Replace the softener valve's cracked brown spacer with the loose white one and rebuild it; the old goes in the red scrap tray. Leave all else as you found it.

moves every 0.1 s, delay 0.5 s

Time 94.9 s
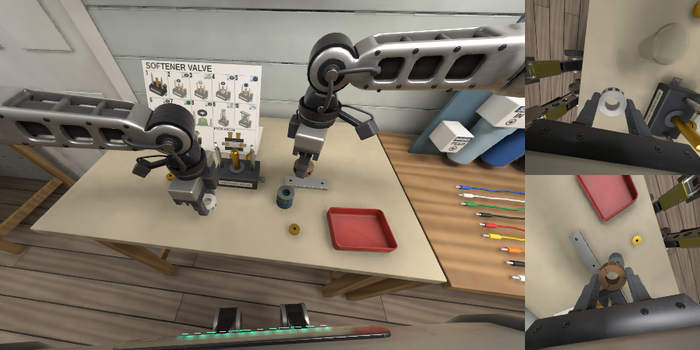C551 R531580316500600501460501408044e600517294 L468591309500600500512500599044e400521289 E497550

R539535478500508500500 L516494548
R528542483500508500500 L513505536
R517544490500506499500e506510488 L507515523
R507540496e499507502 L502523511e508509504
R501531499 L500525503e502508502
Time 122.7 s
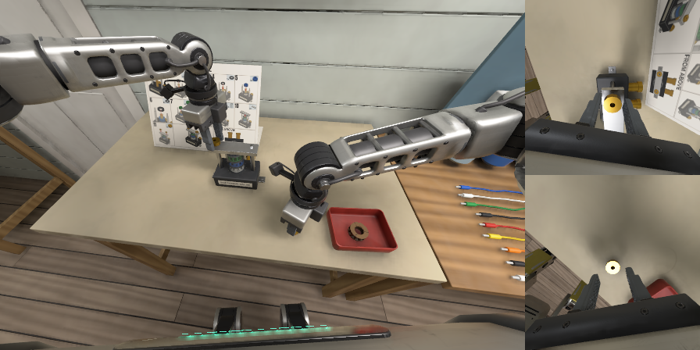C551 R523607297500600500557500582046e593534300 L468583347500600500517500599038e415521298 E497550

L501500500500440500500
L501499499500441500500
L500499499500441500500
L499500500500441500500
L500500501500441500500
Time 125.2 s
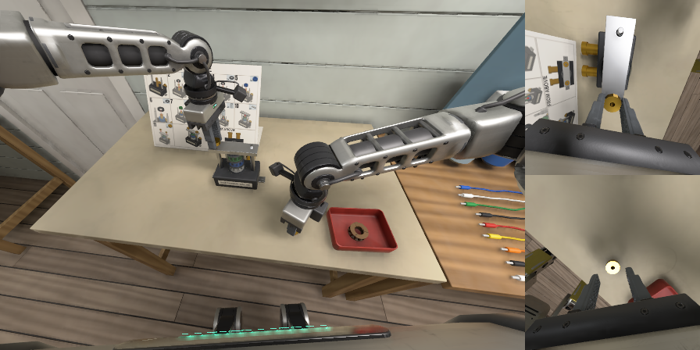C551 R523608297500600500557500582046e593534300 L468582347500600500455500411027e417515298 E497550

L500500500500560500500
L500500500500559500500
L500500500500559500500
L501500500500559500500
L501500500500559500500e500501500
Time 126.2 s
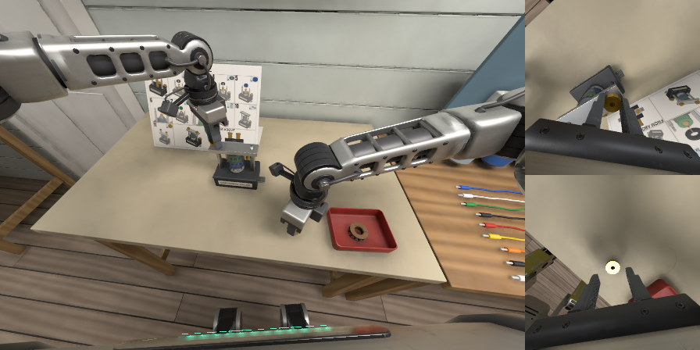C551 R523608297500600500557500582046e593534300 L468582347500600500458500591027e416520298 E497550

L501500500500559500500
L501500500500560500500e500501500
L501500500500560500500
L501500500500559500500
L501500500500555500500
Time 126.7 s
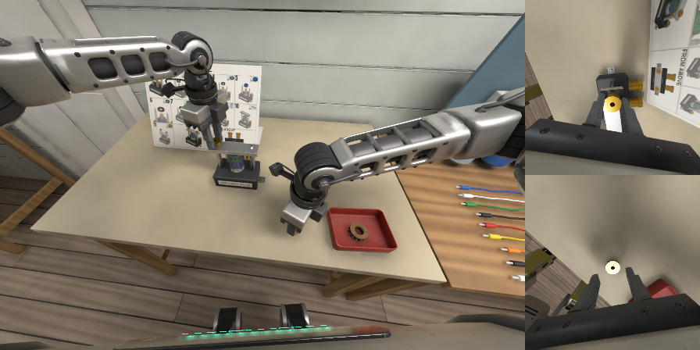C551 R523608297500600500557500582046e593534300 L468582347500600500563500577027e415522298 E497550

L500500500500547500500
L500500500500533500500
L500500500500515500500
hold
hold
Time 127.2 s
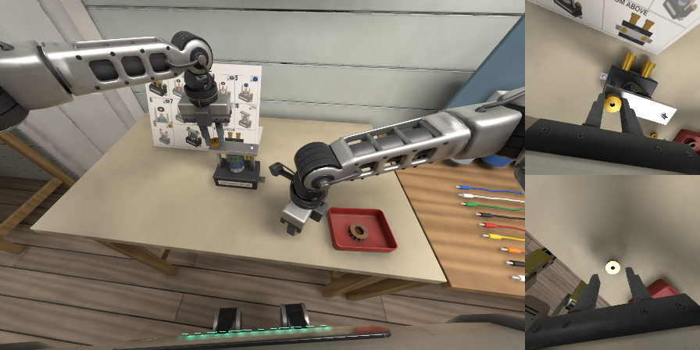C551 R523608297500600500557500582046e593534300 L468582347500600500598500479027e415523298 E497550

L500500500500500500511
hold
hold
hold
L500500500500497500500
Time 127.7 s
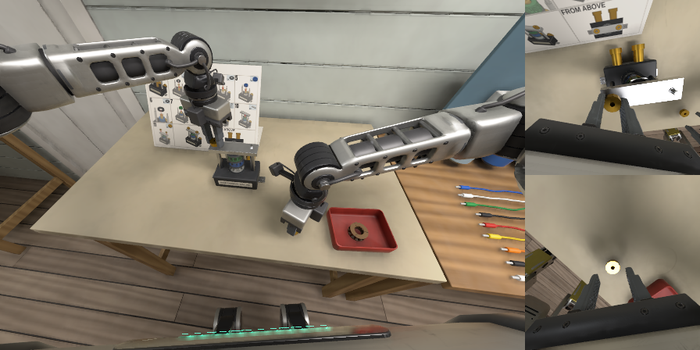C551 R523608297500600500557500582046e593534300 L468582347500600500587500451027e415524298 E497550

L500500500500484500500
L500500500500469500500e501494500
L500500500500455500500
L500500499500445500500
L500500500500441500500
L500500500500441500500
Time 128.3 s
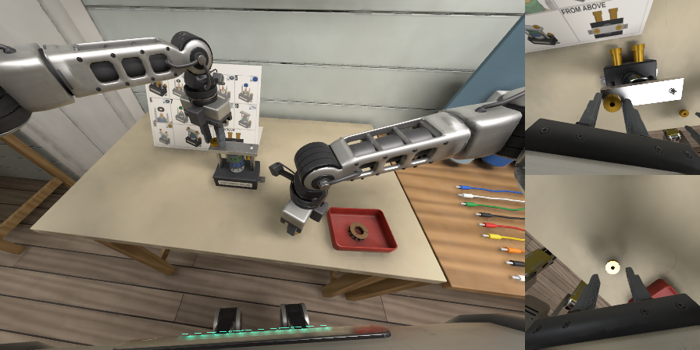C551 R523608297500600500557500582046e593534300 L468582347500600500589500455038e415524298 E497550

L500500500500441500500
L500500500500441500500
L500500500500441500500
L500500500500441500500e501496500
L500500500500441500500
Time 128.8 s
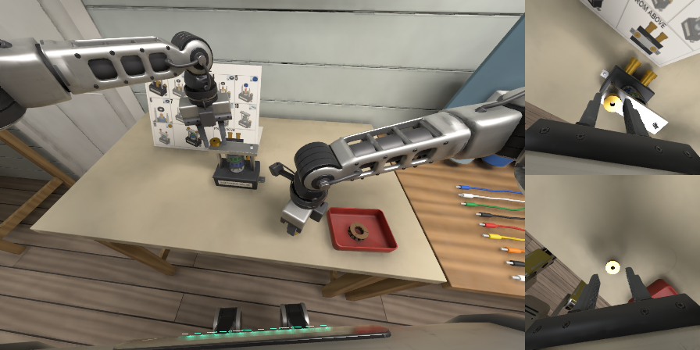C551 R523608297500600500557500582046e593534300 L468582347500600500589500546038e415522298 E497550

L500500500500441500500
L500500500500441500500
L500500500500440500500e500495499
L500500500501440500500
L500500500501441500500
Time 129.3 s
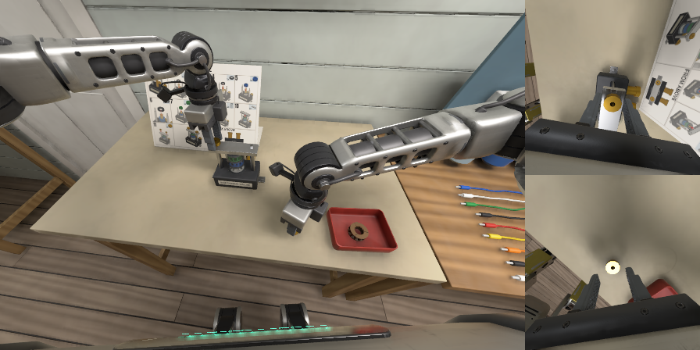C551 R523608297500600500557500582046e593534300 L468582347500600500498500600038e416521298 E497550

L500500500500441500500
L500500500500441500500e502494500
L500500500500441500500
L500500500500441500500
L500500500500441500500
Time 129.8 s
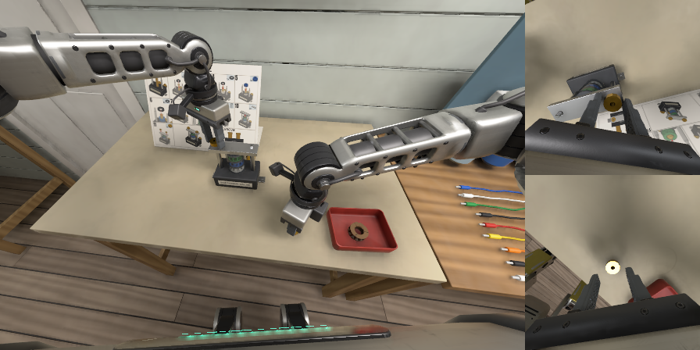C551 R523607297500600500557500582046e593534300 L468582347500600500409500541038e416519298 E497550

L500500500500441500500
L500500500500441500500e502492499
L500500500500442500500
L500499500500450500500
L500500500500461500462
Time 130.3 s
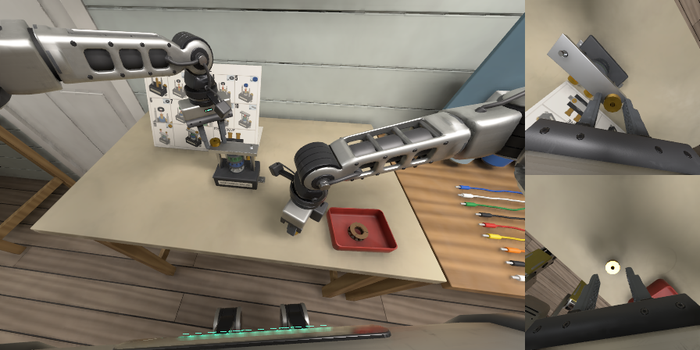C551 R523608297500600500557500582046e593534300 L468583347500600500423500436038e416516298 E497550

L500500500500477500500
hold
hold
L500500500500503500500
L500500500500516500500
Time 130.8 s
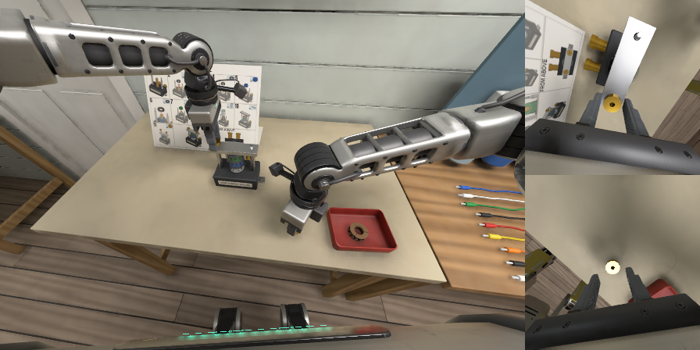C551 R523608297500600500557500582046e593534300 L468582347500600500514500401038e417513297 E497550

L500500500500532500500
L500500500500546500500
L500500500500555500500
L500500500500558500500
L500500500500559500500
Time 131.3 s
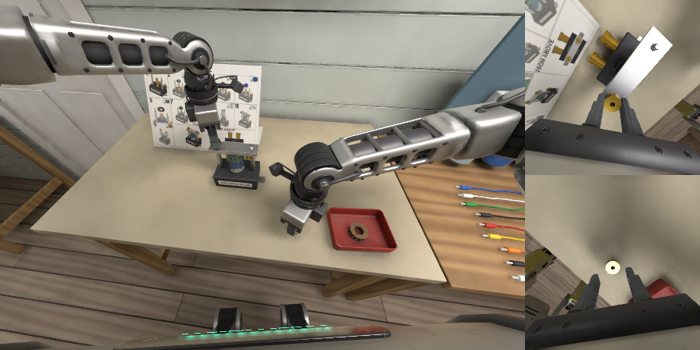C551 R523608297500600500557500582046e593534300 L468582347500600500523500403027e417513297 E497550

L500500500500559500500
L500500500500559500500e500501500
L500500500500559500500
L500500500500559500500
L500500500500560500500
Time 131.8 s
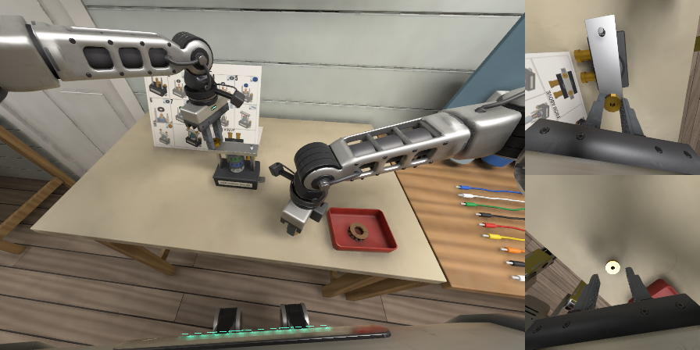C551 R523608297500600500557500582046e593534300 L468582347500600500435500424027e416517298 E497550

L500500500500560500500
L500500500500559500500
L500500500500559500500
L500500500500559500500
L501500500500559500500e500501500
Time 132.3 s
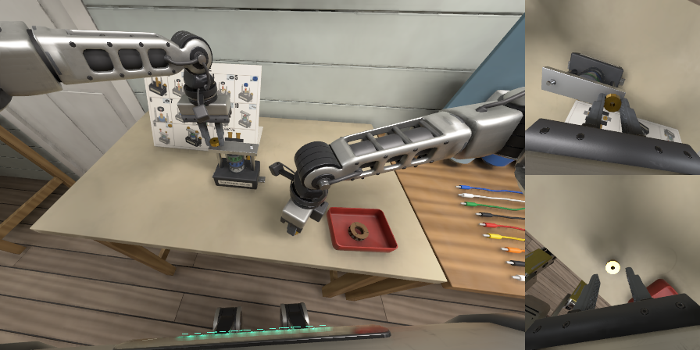C551 R523607297500600500557500582046e593534299 L468582347500600500403500526027e416518298 E497550

L501500500500559500500
L501500500500560500500
L500500500500560500500
L500500500500559500500
L500500500500559500500
